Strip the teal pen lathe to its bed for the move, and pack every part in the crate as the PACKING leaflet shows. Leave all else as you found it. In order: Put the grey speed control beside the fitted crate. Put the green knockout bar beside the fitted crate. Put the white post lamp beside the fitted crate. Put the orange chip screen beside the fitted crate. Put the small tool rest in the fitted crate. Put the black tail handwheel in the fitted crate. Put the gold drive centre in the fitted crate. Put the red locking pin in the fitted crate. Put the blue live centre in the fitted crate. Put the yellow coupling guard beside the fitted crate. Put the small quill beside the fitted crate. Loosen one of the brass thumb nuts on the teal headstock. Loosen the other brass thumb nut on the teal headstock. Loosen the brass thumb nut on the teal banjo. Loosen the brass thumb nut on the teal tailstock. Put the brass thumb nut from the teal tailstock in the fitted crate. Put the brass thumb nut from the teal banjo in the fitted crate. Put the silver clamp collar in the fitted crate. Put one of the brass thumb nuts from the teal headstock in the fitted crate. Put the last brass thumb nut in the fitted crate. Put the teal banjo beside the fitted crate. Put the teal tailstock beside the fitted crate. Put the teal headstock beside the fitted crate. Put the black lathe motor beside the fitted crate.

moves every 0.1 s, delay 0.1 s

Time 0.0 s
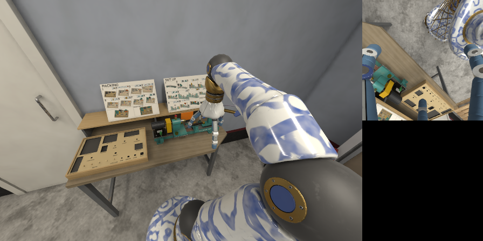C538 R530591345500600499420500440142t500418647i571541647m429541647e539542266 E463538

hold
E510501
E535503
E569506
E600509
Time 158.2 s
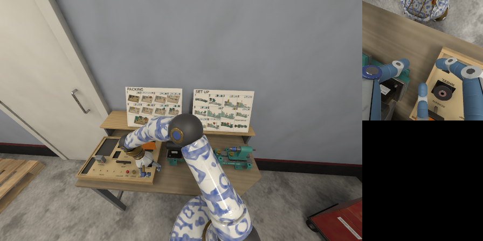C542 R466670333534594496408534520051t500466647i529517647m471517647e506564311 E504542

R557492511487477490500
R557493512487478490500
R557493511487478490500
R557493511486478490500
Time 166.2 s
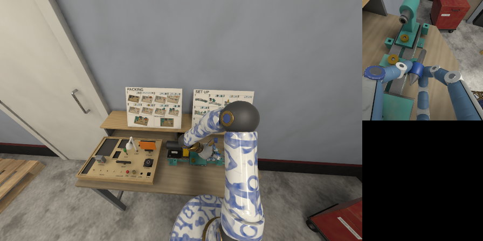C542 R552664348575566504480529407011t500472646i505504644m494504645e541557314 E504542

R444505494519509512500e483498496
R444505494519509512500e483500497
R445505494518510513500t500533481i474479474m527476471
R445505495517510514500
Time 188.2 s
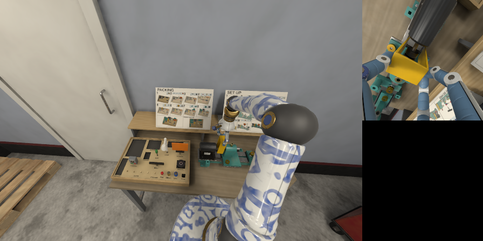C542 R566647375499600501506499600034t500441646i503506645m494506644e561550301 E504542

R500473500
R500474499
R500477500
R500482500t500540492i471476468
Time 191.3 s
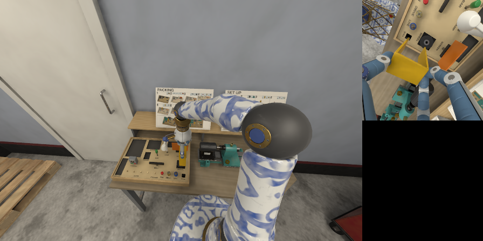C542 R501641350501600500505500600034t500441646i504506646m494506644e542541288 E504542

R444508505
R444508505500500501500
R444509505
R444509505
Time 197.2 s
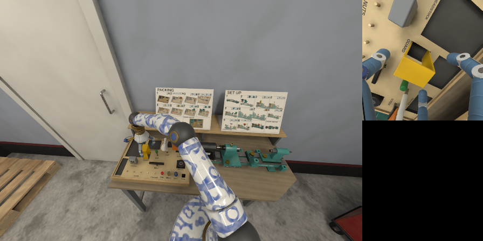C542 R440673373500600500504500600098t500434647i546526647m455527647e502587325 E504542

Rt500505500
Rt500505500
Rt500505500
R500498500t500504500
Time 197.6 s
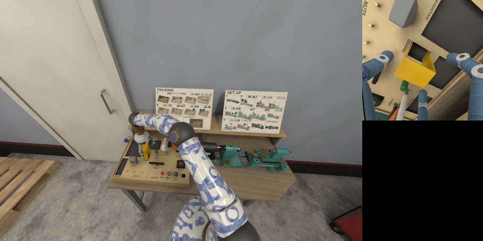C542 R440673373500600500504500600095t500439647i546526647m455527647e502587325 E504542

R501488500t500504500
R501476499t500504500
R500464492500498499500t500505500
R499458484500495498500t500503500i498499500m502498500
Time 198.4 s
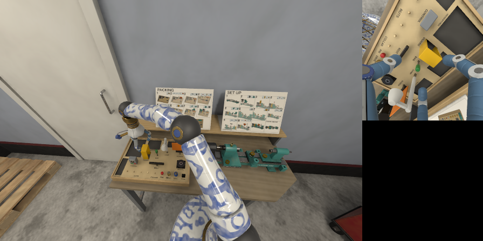C542 R444647361505600500485501599070t500456647i537521647m463521647e507570317 E504542

R549489488494476491500t500512500i489494500m510494500e529481498
R555499496494475492500t500512500i489494500m511494500
R557504499493475492500t500504499i495497499m505497499
R557504499493476491500t500515495i482490493m518489493
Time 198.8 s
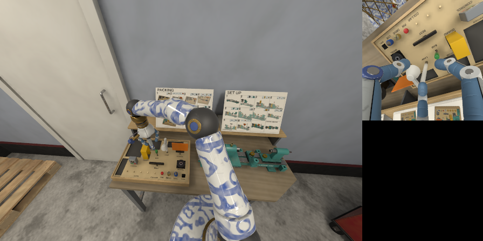C542 R463644358516599496456510589045t500469647i526515647m474515647e516563315 E504542

R556504499493476491500t500504500i498499500m502499500
R557505499493476491500t500510497i488493495m512493495
R557505499494476492500t500496502i506503503m494504503
R557504499494476492500
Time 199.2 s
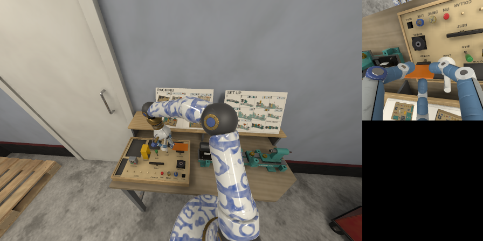C542 R487646357529596495430525567023t500478644i516509643m484509643e527558313 E504542

R557504498492477492500e524492494
R557505499490477492500i503502501e524495496
R557505500489478492500
R556505499487479492500
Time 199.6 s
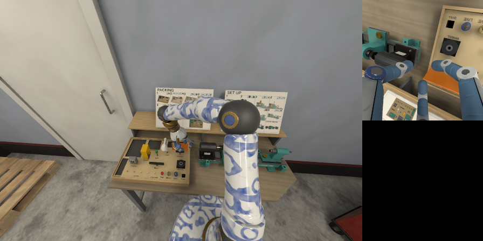C542 R511648356540591496415539536037t500473646i523513646m477514646e538553310 E504542

R556504498486479492500
R556504499486479492500
R556504499487479492500
R556505498487479492500e519499496
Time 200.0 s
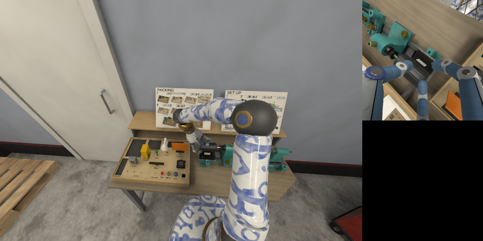C542 R538649356553585493415553496038t500473646i523513647m477514647e547552307 E504542

R556504498487480492500
R556504499486480492500
R556504499485480492500
R556504499485480492500
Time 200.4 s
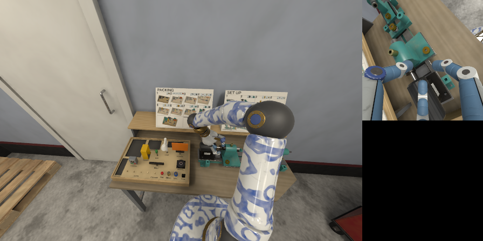C542 R559651355562578493425556465038t500473646i523513647m477514647e553551306 E504542

R557504498484481493500
R557504498483483493500e520505499
R556505499482484493500
R556505499481485493500
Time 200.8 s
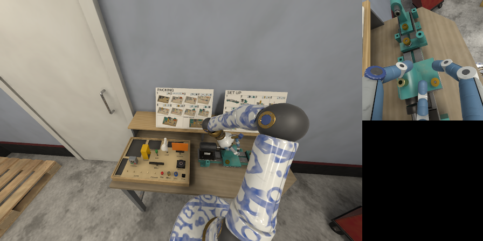C542 R583652354571570493444550434038t500473646i523513647m477514647e561552304 E504542

R556504499480485493500
R556504499480485493500
R557504499481484492500
R556505499481484492500e520511503
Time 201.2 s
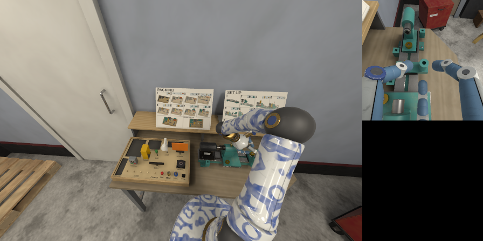C542 R607654354579560490466531411038t500473646i523513647m477514647e568556306 E504542

R556506501481485493500e521514504
R554509505482486493500e519516506
R543514514486488494500e517522513
R530518522490491496500
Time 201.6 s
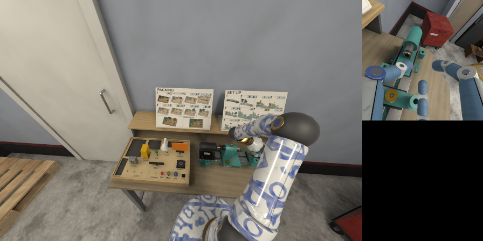C542 R631657355586550492487507401038t500473646i523513647m477514647e576561308 E504542

R517518523495495498500
R507513518
R502506510
hold
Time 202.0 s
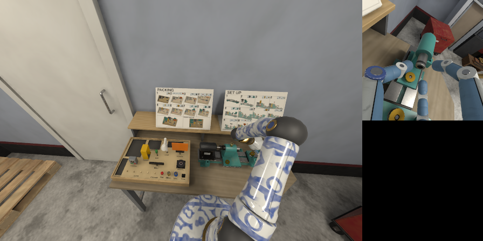C542 R637663363588547494493500400038t500473646i523513647m477514647e580571314 E504542

hold
R499500500500500500500
hold
R501501500
R506503498499500499500
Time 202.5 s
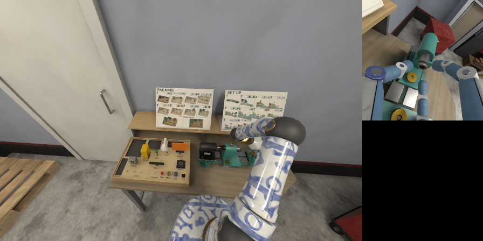C542 R637664364588547494494500400038t500473646i523513647m477514647e580572315 E504542

R510506496499501499500
R513508496499501499500
R514508496
R513507497
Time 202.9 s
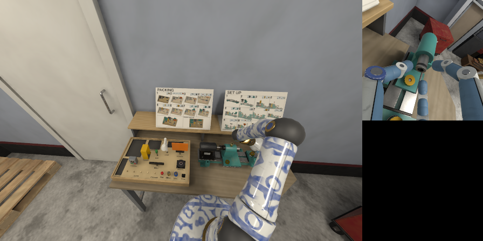C542 R641666362589546493493499400038t500473646i523513647m477514647e582574316 E504542

R510505499
R505503500
hold
hold
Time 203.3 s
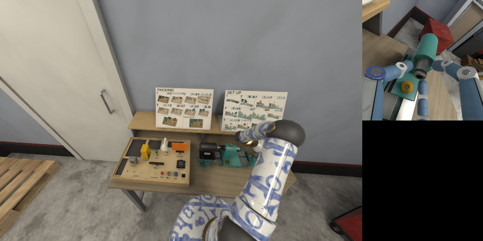C542 R645668362589546493493499400038t500473646i523513647m477514647e583576316 E504542

Rt500502500i498499500m502499500
Rt500504500i496498500m504497500
hold
Rt500504500i496498500m504497500
Rt500504500i496497500m504498500
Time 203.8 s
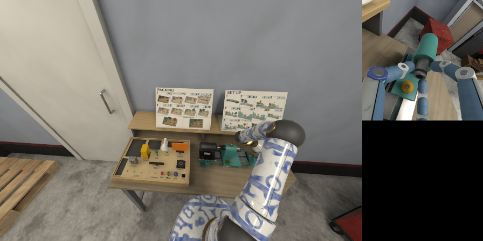C542 R645668362589546493493499400031t500476646i520512647m480512647e584575316 E504542

Rt500504500i496497500m504498500
Rt500502500i496497500m504498500
Rt500499500i496498500m504498500
Ri495498500m505497500
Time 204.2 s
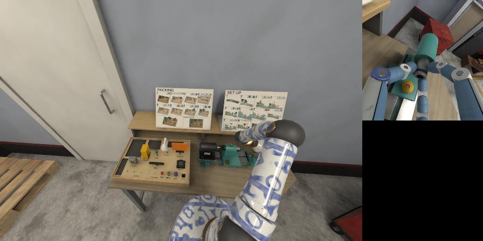C542 R645668362589546493493499400022t500479647i516509647m484509647e583575316 E504542

Rt500506498i493496497m507496497
Rt500520491i479488486m521488486
Rt500530483i468481473m532482473
Rt500532480i466480469m534479468
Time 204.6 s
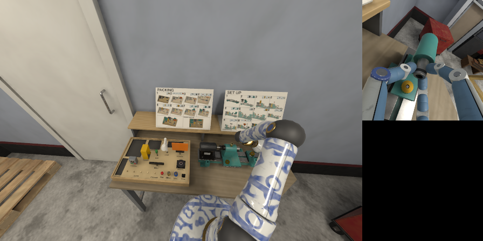C542 R645668362589546493493499400017t500480646i513508646m487508646e583575316 E504542

Rm533478469
Rt500530481i466480469m531477470
hold
Rm531476470
hold
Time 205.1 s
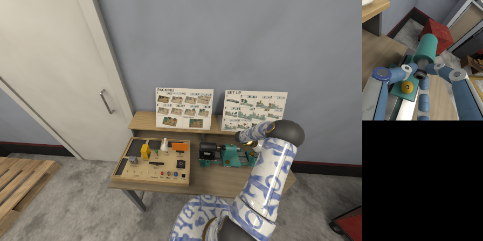C542 R645668362589545493493499400015t500482646i512507646m489509646e583576316 E504542

hold
R499500500
R498500500
R496500500i467479469m530475469
R491501501
R485501501
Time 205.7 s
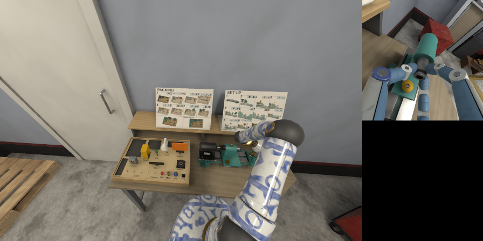C542 R644668362589545493493499400015t500481646i512507646m489509646e583575316 E504542

R482501501e497498501
R483501501
R490501501m529474470
R496500501
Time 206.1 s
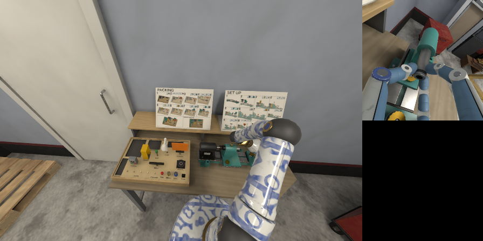C542 R637668362589545493493499400015t500481646i512507646m489509646e581575317 E504542

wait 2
Rt500523487i474484479m525482479
Rt500508496i490494494m509492494
Rt500499500i501500500m499500500
Rt500499500i501501500m499500500
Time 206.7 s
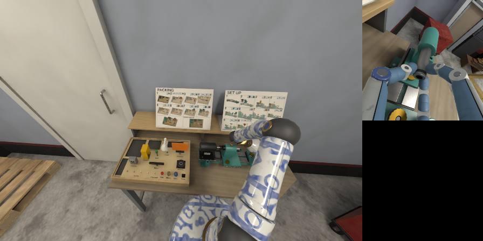C542 R637668362589545493493499400016t500481646i513507646m489509646e581575318 E504542

R500500500t500499500i502501500m499501500
Rt500499500i502501500m499501500
Rt500495500i506504500m494503500
Rt500492500i508505501m490504500
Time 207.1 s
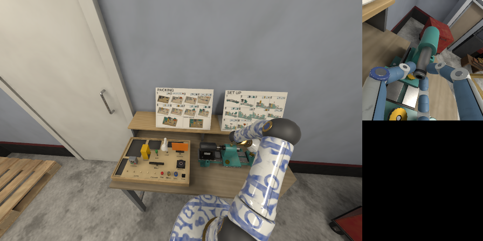C542 R637668362589546493493499400022t500478646i515508646m486511647e581575317 E504542

Rt500495500m491503500
Rt500499500i504503500m495501500
Ri502501500
hold
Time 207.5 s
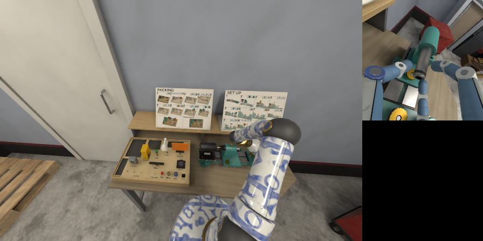C542 R637668362589546493493499400037t500472646i522513646m477514646e581575317 E504542

hold
R508500500
R516500499
R518500499
R515500499
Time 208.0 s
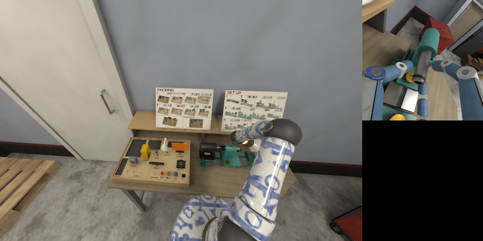C542 R640668362589546493493499400037t500473646i523513646m477514646e582575317 E504542

R509500500500500501500
hold
hold
Rt500502500i498499500m502499500
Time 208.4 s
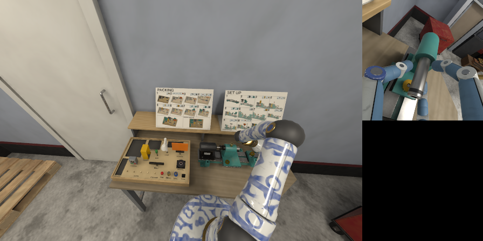C542 R644669362588547493493498400037t500473646i523513646m477514646e583576316 E504542

Rt500504500i496498500m504498500
Rt500504500
Rt500504500i496498500m504497500
Rt500504500i496498500m504497500
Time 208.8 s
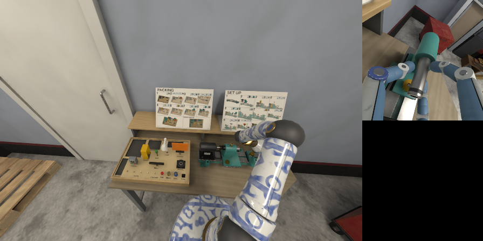C542 R644669362588547493493499400030t500477646i519511646m480512647e583576316 E504542

Rt500504500i496498500m504497500
Rt500504500i496498500m504498500
Rt500504500i496497500m505498500
Rt500499500i498499500m500500499
Rt500504498i494496497m506496497
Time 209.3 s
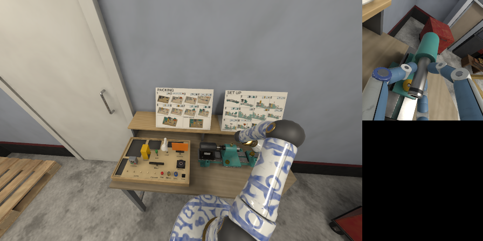C542 R644669362588547493493499400021t500481647i515509647m484509647e584576316 E504542

Rt500510495i488493493m512492493
Rt500514493i484491490m517490490
Rt500513494i485491491m516491491
hold
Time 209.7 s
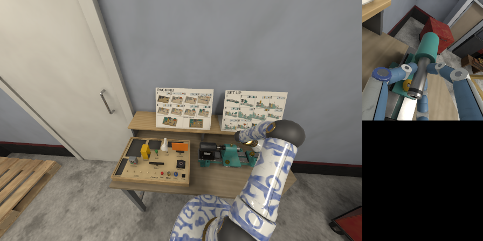C542 R644668362588546493493499400018t500482646i514508646m485509646e584576316 E504542

Rm514490492
hold
hold
R493499500
R486497501
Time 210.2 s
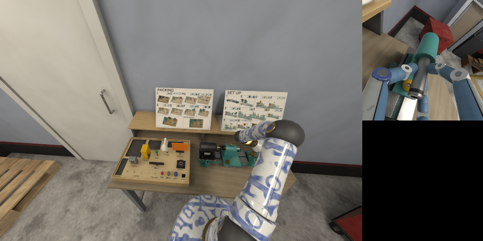C542 R644668362588546493493499400018t500482646i514508646m486509646e583576316 E504542

R484494502
R487492501
R491491500i488491493m513489492e498495497
R493489500
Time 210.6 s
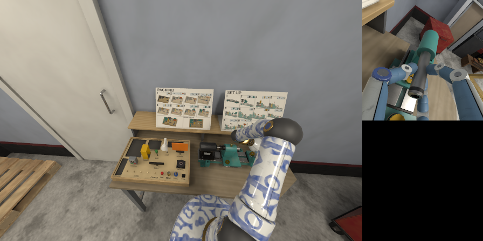C542 R638667363588547493493499400016t500482646i512508645m486509646e581574316 E504542

R493488500
R491490501
R493494501i491491493
hold
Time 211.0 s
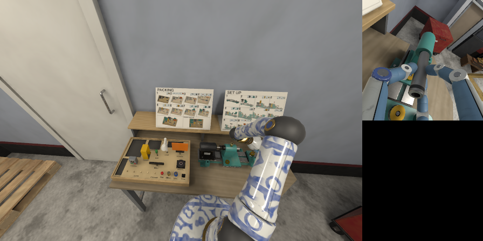C542 R634662363588547493493499400016t500481646i511508645m486508646e579570315 E504542

hold
hold
R498495489503502500500t500516492i488490492m515488490
R495491478508505501500t500517492i487489491m515487490
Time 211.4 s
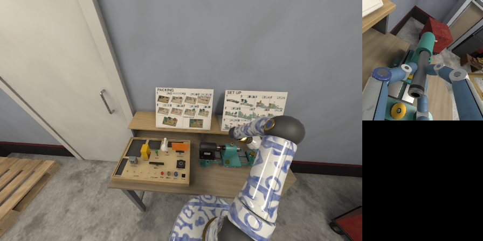C542 R634662363588547493493498400016t500481646i511507645m486508646e579570315 E504542

R487488470515509503500
R478489468520513504500
R467493474523517505500e491480482
R460498481525520505500t500517491e491485488
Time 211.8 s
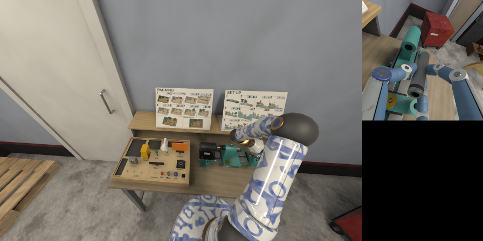C542 R627658350585552492478522405016t500481646i511507645m486507645e575559305 E504542

R455503489526520505500
R451505494527521506500
R450506496527521506500i488489492m515487490
R450507496526521506500
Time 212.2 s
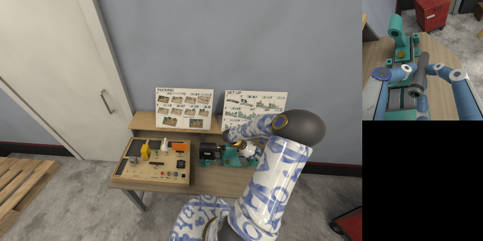C542 R608659346578562490450551430016t500481646i511507645m486507645e570555304 E504542

R450507496525522506500
R450507496524523506500e488497502
R450507496523524506500e489498503
R450506496522525506500e487499504
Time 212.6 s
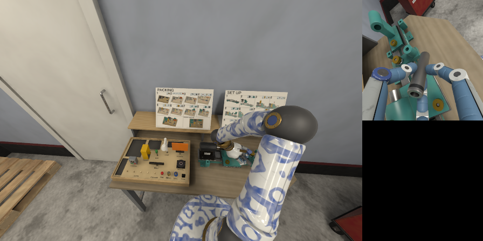C542 R589662344571570491432565466016t500481646i511507645m486507645e565553304 E504542

R450506496521526506500t500518491i489488492m514486490
R450507496521526506500
R450507496521526507500
R449507496521527507500
